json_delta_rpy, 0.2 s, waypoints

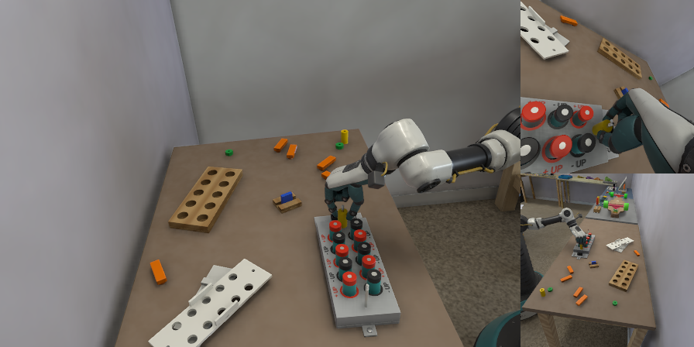R 560 -400 68, 2 -2 -100, 50 -87 3, 6, tips 15 31 124, 15 61 126, 7 45 63, -11 43 56, -22 41 51. Base. Camera 1044 154 667, -39 -74 -55, -85 52 -10

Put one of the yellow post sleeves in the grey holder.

{"arm": {"position": {"x": 0.2, "y": 0.0, "z": 0.5}, "grip": 0.00, "thumb": {"thumb_x": 1.0, "thumb_y": 8.0, "thumb_z": -2.0}, "index": {"index_x": 1.0, "index_y": -7.0, "index_z": -2.0}, "middle": {"middle_x": 0.0, "middle_y": 0.1, "middle_z": 0.0}, "ring": {"ring_x": -0.2, "ring_y": 0.3, "ring_z": -0.1}, "little": {"little_x": 0.4, "little_y": 0.0, "little_z": 0.0}}}
